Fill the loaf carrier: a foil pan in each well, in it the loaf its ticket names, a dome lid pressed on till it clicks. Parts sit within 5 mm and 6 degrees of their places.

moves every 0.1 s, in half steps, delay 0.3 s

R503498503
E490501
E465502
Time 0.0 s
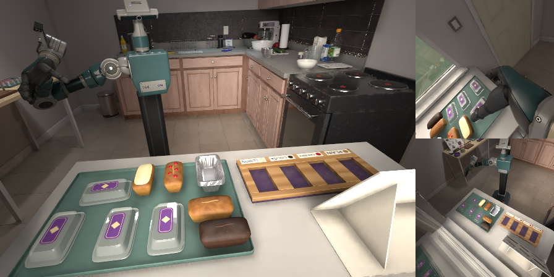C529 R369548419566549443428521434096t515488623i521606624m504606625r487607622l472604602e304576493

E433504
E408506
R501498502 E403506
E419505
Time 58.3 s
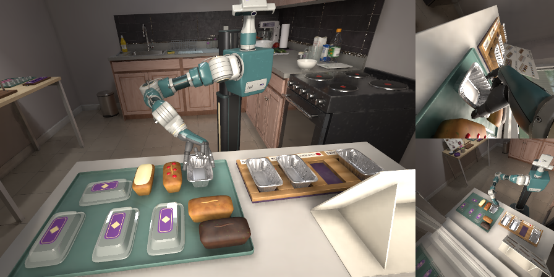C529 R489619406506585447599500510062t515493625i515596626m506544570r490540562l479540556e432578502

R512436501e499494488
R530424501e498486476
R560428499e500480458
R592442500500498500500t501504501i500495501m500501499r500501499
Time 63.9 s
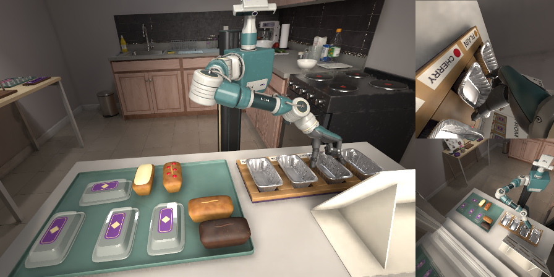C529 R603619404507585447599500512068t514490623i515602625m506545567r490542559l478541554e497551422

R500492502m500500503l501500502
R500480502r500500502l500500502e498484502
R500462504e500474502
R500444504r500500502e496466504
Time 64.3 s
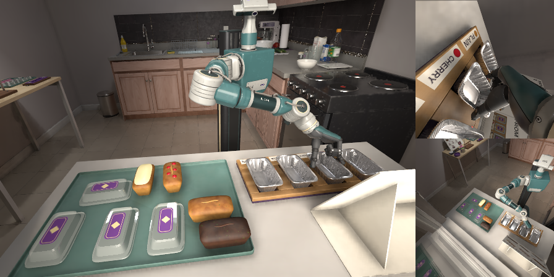C529 R603619404507585447599500512067t515491624i515601625m506544573r490542562l479539558e497551422

R486430497500506500500e483460509
R459424484500518500500r500499501e465462515
R432430472500532500500r500499501e446472519
R409450462500542500500e436488523
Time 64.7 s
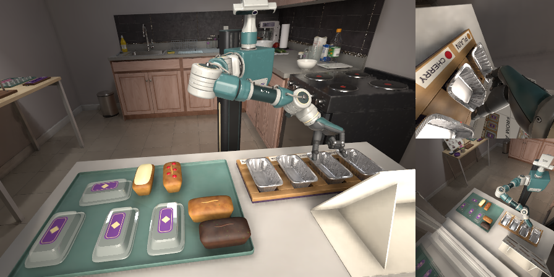C529 R602609404506585447599500512067t515491624i515601625m506544574r490542564l478539560e496546422

R395474457500548502500r500499501e434498524
R390488452500550502500e436506527
R390496452500552502500e437510527
R390500450500552502500e446512525
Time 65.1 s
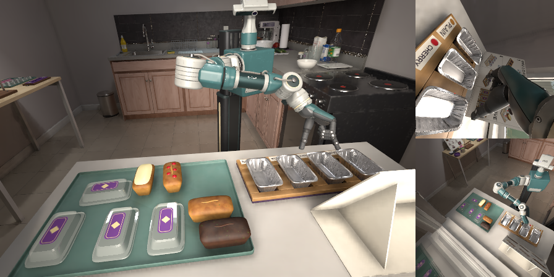C529 R585597397493585447599499486067t515491624i515601625m506544574r490541565l478539560e485540426

R390500450500552502500e450512526
R390500450498552502500e458512524
R390500450498552502500e458514524
R388500450500550502500e464514523
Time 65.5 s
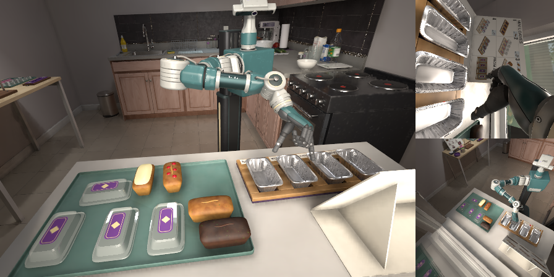C529 R557596385471585455584500446067t515491624i515601625m506544574r490540566l478539560e469542433

R388500450500550502500e472510520
R388498448500552502500e481508514
R390502448500552502500e483506513
R394506451500548502500
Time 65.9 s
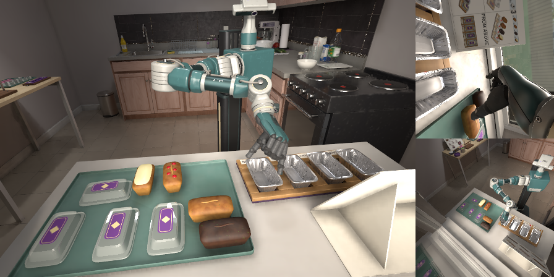C529 R535596375458585467562500422067t515491624i515601625m506544574r490540566l478539560e463545437

R401514455498544502500
R417522463498538502500
R440532475500528500500
R465540485500516500500
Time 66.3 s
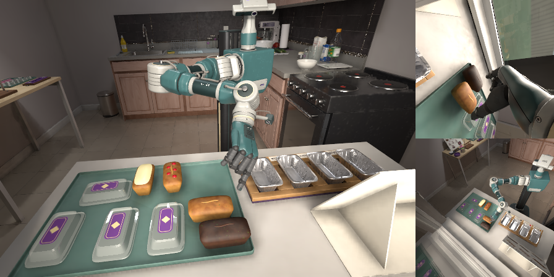C529 R511597365448584485529500404067t515491624i515601625m506544574r490540566l478539560e459546440

R484538495
R496530500498502502500
R502518502
hold
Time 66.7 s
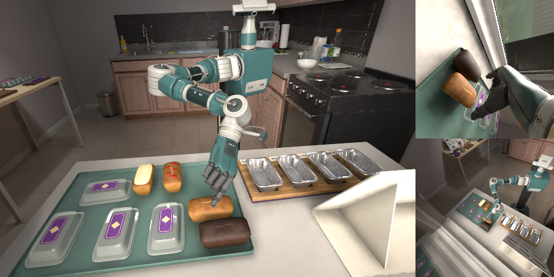C529 R500605360446584494511501401067t515491624i515601625m506544574r490540566l478539560e459549440

R502500502
hold
hold
hold
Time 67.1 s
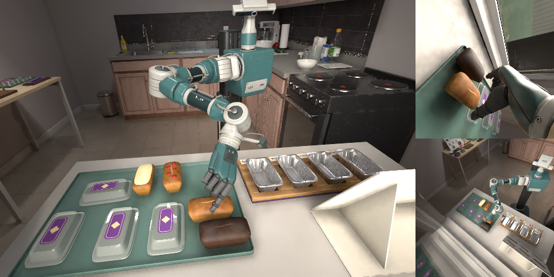C529 R499609359446584494511500401067t515491624i515601625m506544574r490540566l478539560e460550440

R501506506t500506500i500495500
R499516508t500512500i500490500
R499528512500498500500t500503501i500499500e498502502
R499536514t500504501i500498500m500500498r500500498l500500498e498502502
R501534510t500503500i500503499m500500501r499500500l501500500
R501528506t500502499i500497499m500500501r500500501
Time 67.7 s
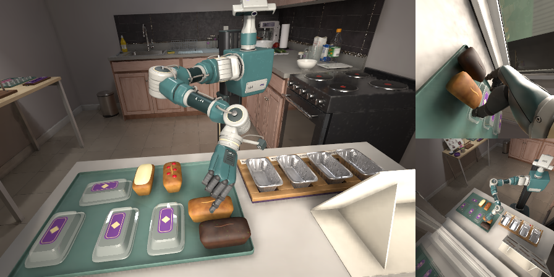C529 R499611360446584494511500401054t515499624i515593627m506544574r490540566l478539560e459550440

R500520504t500500499l500500501
R500512502t500502499i500497499
R502504502t500503500i500497500r500500499
Rt500507500i500493501m500500497r500500497l500500498
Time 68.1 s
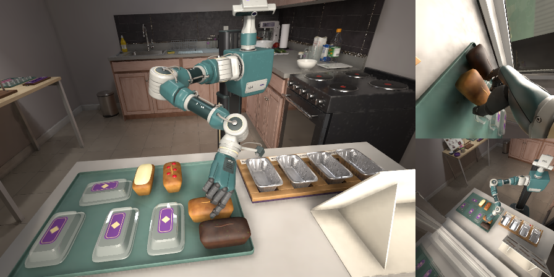C529 R499618362446584494512500401053t515501625i515594625m506544574r490540566l479539560e460551439

Rt500501500i500497500m500500499r499500500l501500500
Ri500501500m500500501r500500501
Rt500502500i500501500m500500502
Rt499508500m500500501
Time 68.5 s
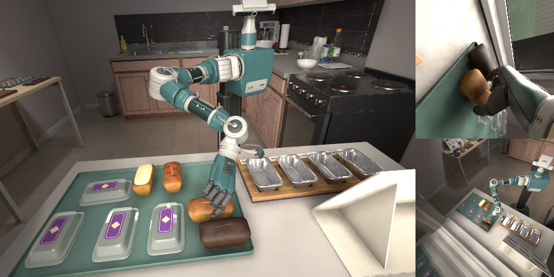C529 R499620362446584493512500401047t515505625i515589626m506544573r490540565l478539559e460551439

Rt499512500
Rt500511500
Rt501500500
Rt501500500i500494500m500500499r500500499l500500499
Rt500504499i500489500m500500497r500500497l500500497
